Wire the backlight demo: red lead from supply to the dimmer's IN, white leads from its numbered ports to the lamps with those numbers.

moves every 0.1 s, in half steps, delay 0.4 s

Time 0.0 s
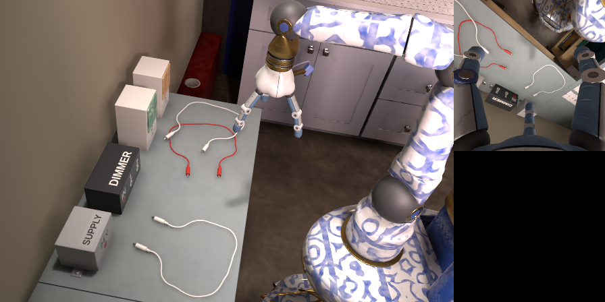C544 R542655444500600500500500400142t500418647i571541647m429541647e616590412

hold
B504499500
B513498500
B524497500
B532496500
B534495500
B531495500
B523497500
B512499500
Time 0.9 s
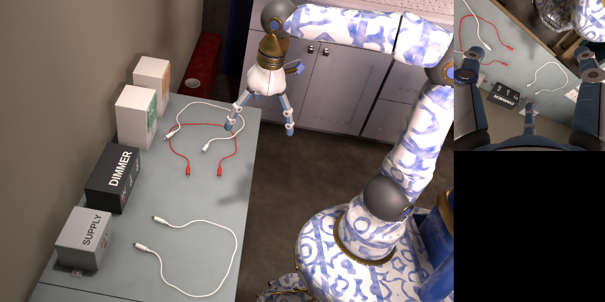C544 R533655445500600500500500400142t500418647i571541647m429541647e608590413

hold
hold
hold
hold
hold
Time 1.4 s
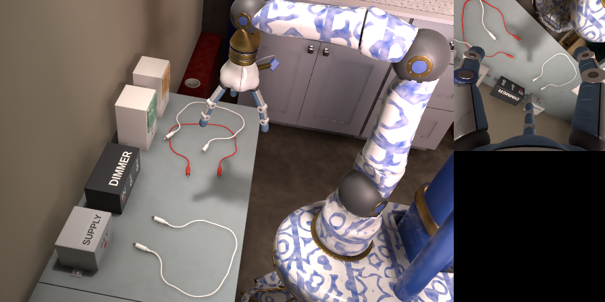C544 R523655446500600500500500400142t500418647i571541647m429541647e597590414

hold
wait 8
R491520508497510495500t500502500i499499500m501499500
R479542516494520490500t500507500i494497500m506497500
R467562523491528484500t500512500i490494500m510494500
R464572530488532484500t500511500i490495500m510495500
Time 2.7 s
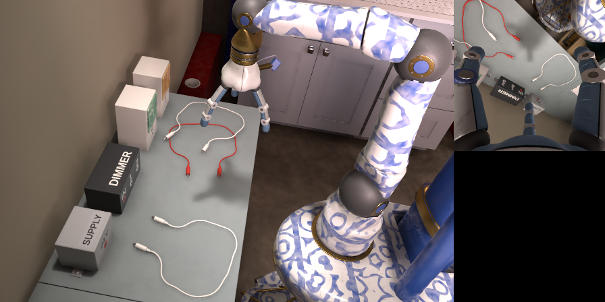C544 R523655446500600500500500400142t500418647i571541647m429541647e598590414

R460580534487536485500t500509500i491495500m509495500
R457586538486536487500t500506500i491495500m509495500
R457588538484536488500t500505500i491494500m509494500
R457586538484536488500t500505500i491494500m509495500
R458584535482538489500t500506500i491495500m509495500
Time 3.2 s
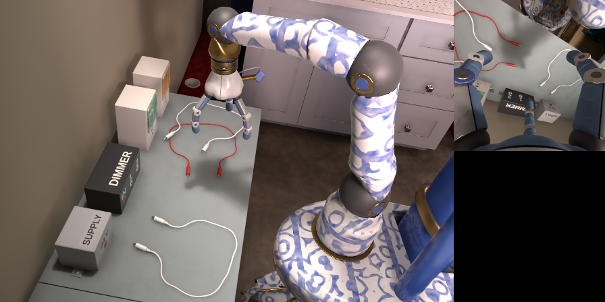C544 R515672452512599489474492404121t500432647i559534647m441534647e566596405

R459584533481538490500t500507500i491495500m509495500e419580560
R460582532479540491500t500508500i490495500m510494500
R463578528477542492500t500508500i490494497m510494497
R470564520476542495500t500508499i490494493m510494493
R479550512477540497500t500508500i490494489m510494489
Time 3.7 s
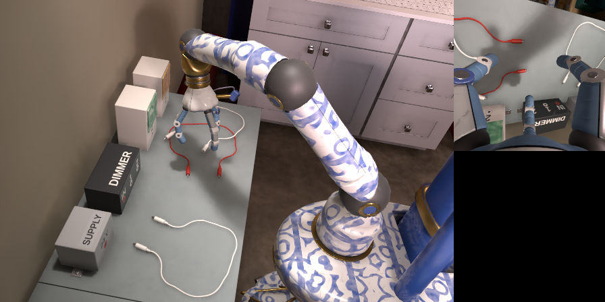C544 R504695462516594468443483420095t500441647i546527647m454527647e538615417

R488532502481534499500t500509499i490494488m510494488
R493518499487526501500t500511494i490494492m510494492
R498508497491514500500t500512490i490495496m510495496
Rt500512488i491495499m509495499
Rt500511491i495497499m505497499
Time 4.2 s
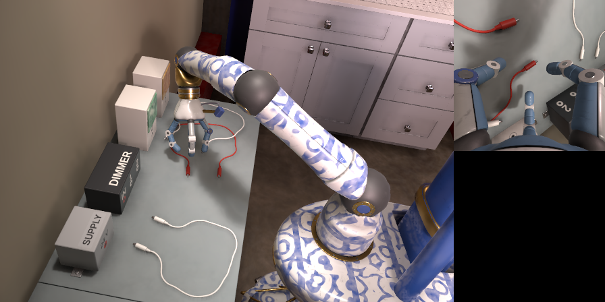C544 R497710466507585447419474447065t500452647i532518639m468518639e531630431

Rt500509495i497498500m503498500
Rt500507498
Rt500505500
Rt500504500
R499502498i499499499m501499499
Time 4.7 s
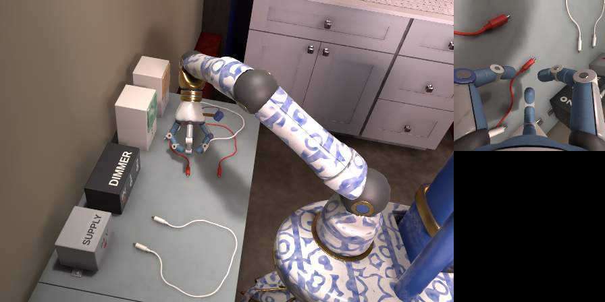C544 R496712466502582442415471456033t500471633i519511633m481511633e531632434

R502514487t500504498i496498497m504498497
R502526476t500502500i499500500m501500500e490502478
R501536474503498501500i501500500m499500500
R500542479
R500536488m499500501
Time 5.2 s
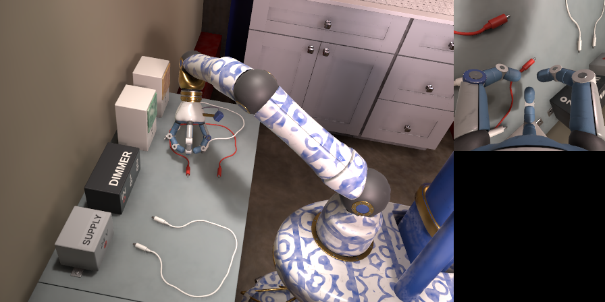C544 R496712465502582443415471456028t500477633i518511633m482511633e531632434

R500526496i500500501
R502514499
hold
hold
R497508499t500502501i497499500m502498500
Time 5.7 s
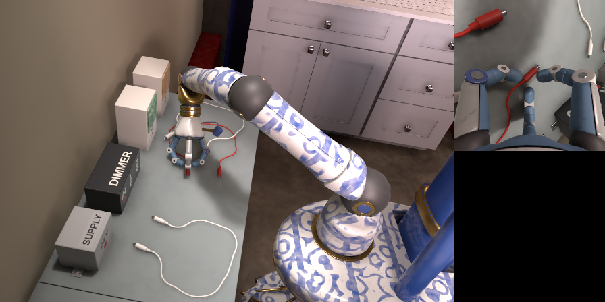C544 R496722460503582443415472455026t500479633i519510632m482510633e528634431

R497512499t500504501i495497500m504497500
R497514499t500505500
Rt500504500i495497499m503496500
Rt500504500i495497499m503496500
Rt500503501i495497500
Rt500503501i500501500m503496501
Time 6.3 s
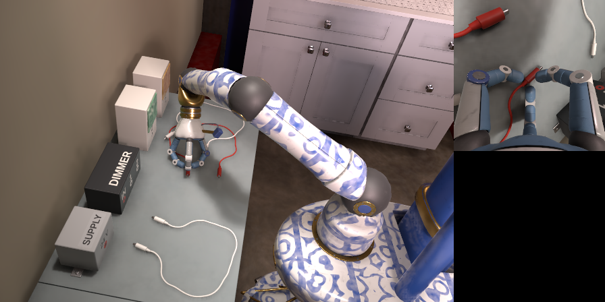C544 R497723461503583444415472455018t500483632i515508633m486510632e528634431

Rt500499501m503497501
Rm503496500
R498508497t500501499i497498498m501497498
R499500498t500503499i494496497m502496497
R499492498m502497497
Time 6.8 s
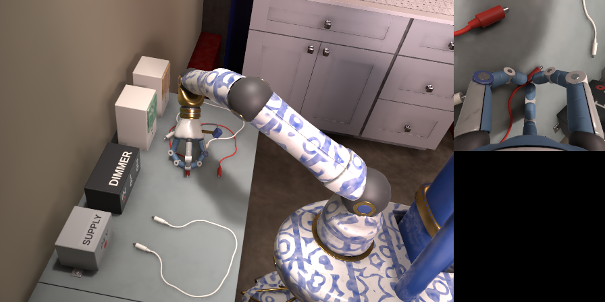C544 R496723461503583444415472455010t500487632i512508632m491507633e528634431

R499482498i497498499
R501474497t500504498m504497497
R501470497498506501500t500504498i498498499m505496497
R499468494497514499500t500505497i497498498m505496496
R496468489496528500500t500505497i496497498m506495495e512474484
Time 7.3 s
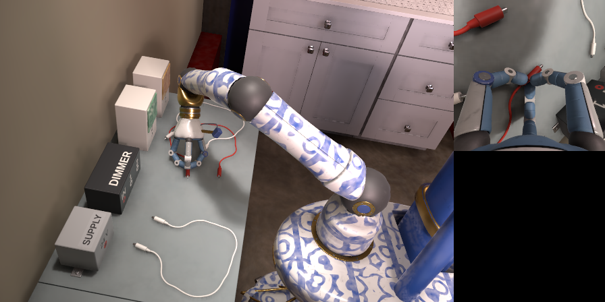C544 R496721460503583444415472455005t500488632i508505630m491506632e528633431

R493470479496542500500t500505497i496498498m507495495
R491472468496554500500t500505497
R487474461494560501500
R484480452494560501500t500506497i496498498m508494494
R481484446495560503500i497498498m507494494e535450441
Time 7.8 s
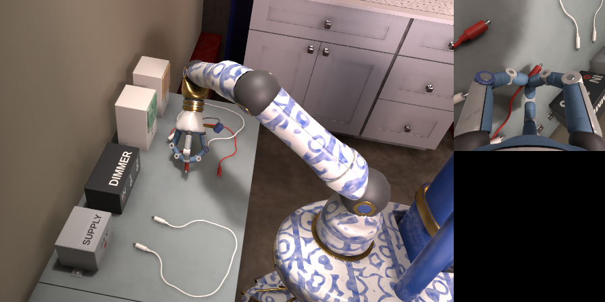C544 R495713457491581442408470473002t500490632i506503629m492506632e532626427

R479490443495560503500i496498497m508494493
R475496440498558504500t500507495i494497496m510493492
R475500440498558504500t500508495m511492492
R475504440498558504500m511492491
R474508441498558505500i494496496
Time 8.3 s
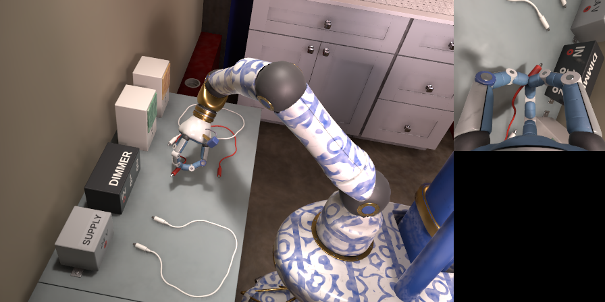C544 R489708445458577452409468528002t500490632i506503629m492506633e541612414

R471512445498560505500e540478441
R471516450498560505500e528490436
R472518454501560506500
R474520462501556506500
R475520473502550503500
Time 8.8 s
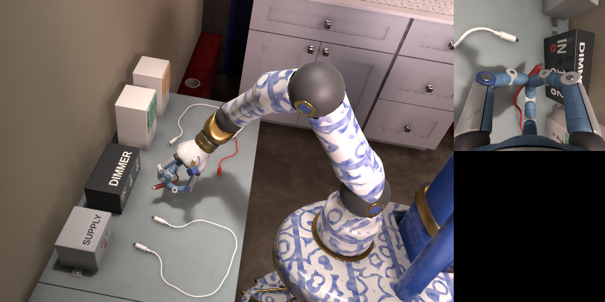C544 R481710430436574480439466571001t500490633i505503630m492506633e553603398

R474520483502534503500
R474520487502520503500
R481512495i495497496m510492492
Rt500506496i496498498m508493494
hold
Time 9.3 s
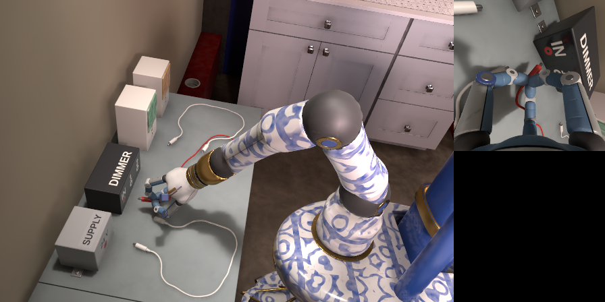C544 R474715422431571511479465591001t500490633i505503630m492506633e555606381

hold
hold
R500500500
R491498500500504500500
R479496503500508500500
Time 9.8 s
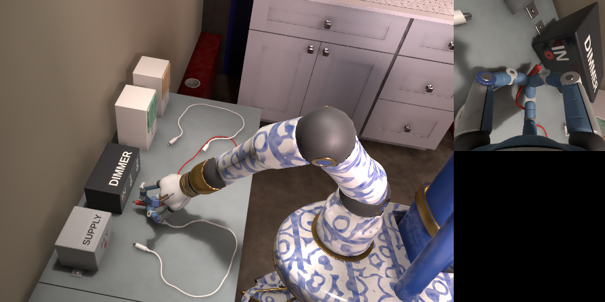C544 R472717421431571514482464592001t500490633i505503630m492506633e553609377

R474496503499510498500
R478498501
R483498503
R488500502
R491500500
Rt500508495i495497496m509493492
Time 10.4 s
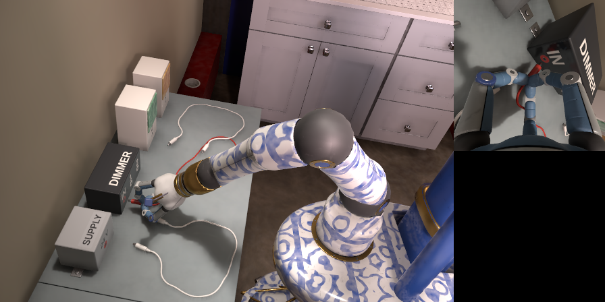C544 R467716422432571517487465593001t500490633i505503630m492506634e552610377

Ri494497496m510492491
Rt500509494i493496495m511492490
hold
R495500503501500502500
R490498503501500506500
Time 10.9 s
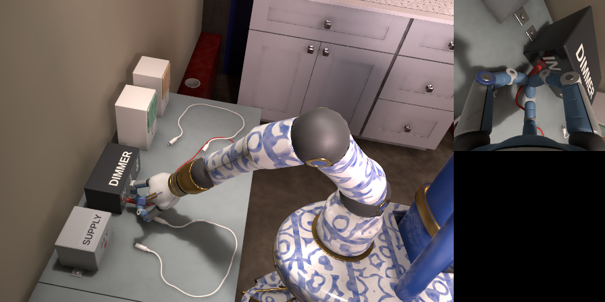C544 R466716422432571517487465593001t500490633i505503630m492506633e551610378

R487498505502500508500
R484500504502500508500
R481500504502500508500e487522477
R480500505e486520480
R480500505e490514490
Re494508497
R490500503
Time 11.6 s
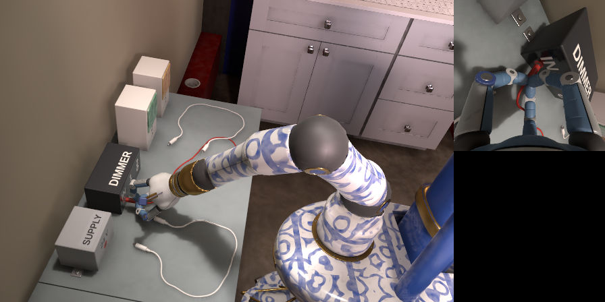C544 R465716423429568518488463592001t500490632i505503630m492506633e549614373

R494498501
R498498501
R503498501
R504498502
Rt500508495i495497496m510492491
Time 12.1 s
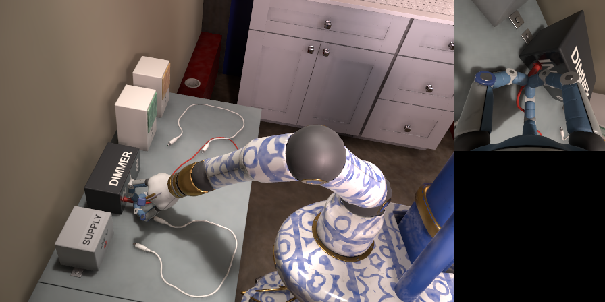C544 R464716423428567519489462592001t500490632i505503629m492506633e549615372

Rt500509494i494496495m511492490
Ri493496495m512492490
hold
Rt500507495i495497496m510493491
R503498501t500500497i502501499m502497495
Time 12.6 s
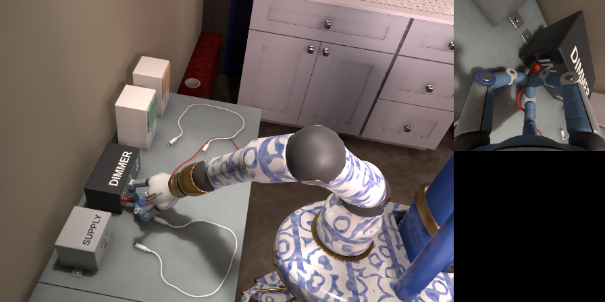C544 R464715423428567519489462592001t500490633i505503630m492506634e549614371

Rt500492499i510506502m493502498
R504500500t500489500i513508502m489504499
Rt500488501i511507503m488505501
Rt500494501m493504501
hold
Rt500501500
R502498499
